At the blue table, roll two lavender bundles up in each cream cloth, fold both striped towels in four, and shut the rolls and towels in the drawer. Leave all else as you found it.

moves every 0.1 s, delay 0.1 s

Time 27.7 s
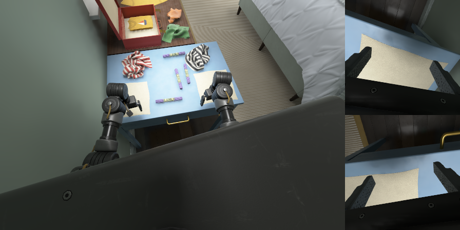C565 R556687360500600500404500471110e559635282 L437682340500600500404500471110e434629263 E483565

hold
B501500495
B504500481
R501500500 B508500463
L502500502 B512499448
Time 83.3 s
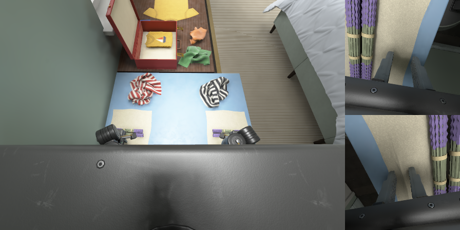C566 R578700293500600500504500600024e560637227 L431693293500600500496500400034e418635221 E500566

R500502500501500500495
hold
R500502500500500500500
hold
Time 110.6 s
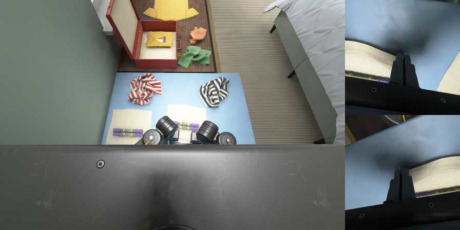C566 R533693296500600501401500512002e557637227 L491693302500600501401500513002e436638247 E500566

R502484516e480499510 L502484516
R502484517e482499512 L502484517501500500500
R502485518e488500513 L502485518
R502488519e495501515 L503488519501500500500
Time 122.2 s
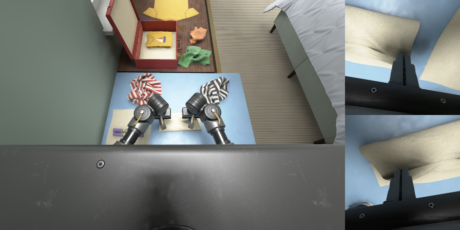C566 R525688330500600505400500498002e554636257 L482688328500600506400500498002e442636260 E500566

R507478483 L508479482
R507480482 L506480482
R506483479e486500477 L506483480
R505486475 L506486475
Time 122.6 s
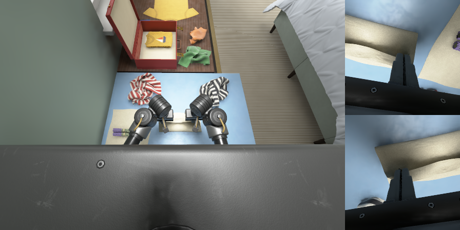C566 R527680322500600506400500497002e549637248 L485680321500600506400500498002e444636254 E500566

R505488472 L506488472
R505489471 L504489471
R503496471499500500500 L502496471e498501478
R501503471 L501503470499500500500e495501477
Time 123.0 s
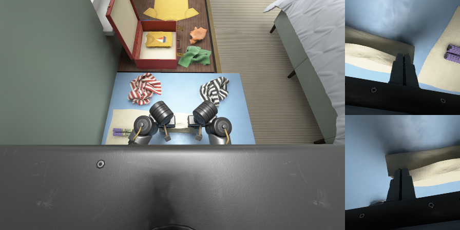C566 R529676312500600506400500497002e546637239 L486676311500600506400500497002e443637248 E500566

R500508470498500500500 L500508470498500500500
R500509470 L500509471
R500512473498500500500 L500512473498500500500
R500517477498500500500 L500517476497500500500
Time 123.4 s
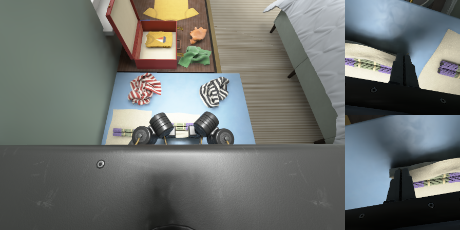C566 R529679300500600504400500497002e549636228 L486679299500600504400500498002e440638239 E500566

R500520479497499500500 L500519478497500499500
R500520480497499500500 L500520480497500499500
R500520482 L500521483
R499522485 L500522485
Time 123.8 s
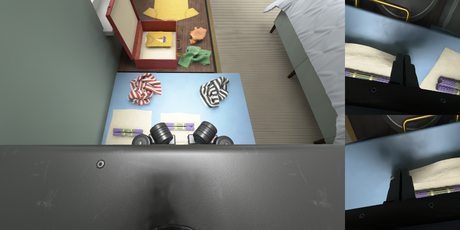C566 R529687291500600500400500497002e555636222 L487686290500600500400500497002e435638234 E500566

R500522488 L499522487
R500521490 L500520489
R500513493 L500513493500500500500
hold
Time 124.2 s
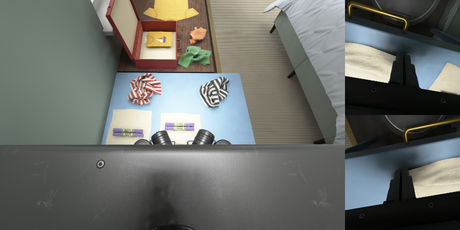C566 R529695286500600500400500497002e566636222 L486695285500600500400500498002e429638234 E500566

hold
hold
hold
R500503498500501500500 L499503499500501500500
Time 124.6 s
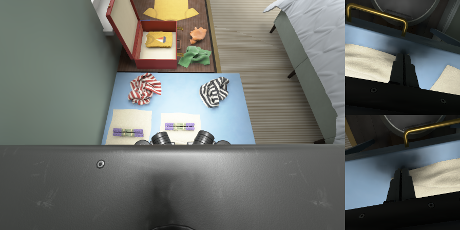C566 R529696286500600500400500497002e567636222 L486696285500600500400500498002e428638235 E500566

R499505495500502500500 L498507498500503500500
R498506494500503500500 L497509496500504500500
R498505494 L498509496500503500500
R498505494500502500500 L498508497500502500500
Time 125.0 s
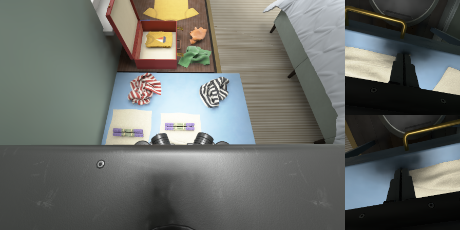C566 R528698284500600500400500500002e570636223 L486698283500600500400500501002e427638235 E500566

R498506494500502500500 L499506499500501500510
R499506495 L498503499500500500506
R500506497500501500510 L498501500500500500511
R502504499500501500507 L496500500
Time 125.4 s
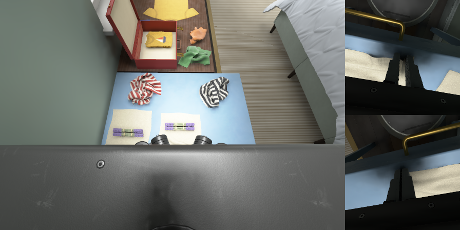C566 R528700282500600500400500502002e574635224 L485700283500600500400500502012e425637236 E500566

R503502500500500501511 L496500500500500500508
R504501500 L496500500
R504501500500500500512 L496500500500500500514
R505501500 L496500500
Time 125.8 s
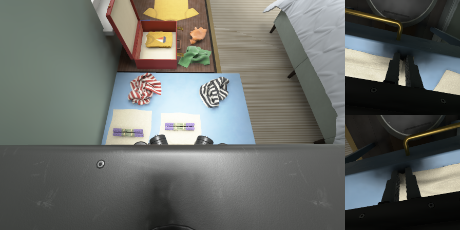C566 R529700282500600501400500502019e575635224 L483700283500600500400500503018e424637235 E500566

R505501500500500500506 L496500500
R505501500 L497500501500501500500
R504501499 L497499502500502500500
R504501498 L498491502
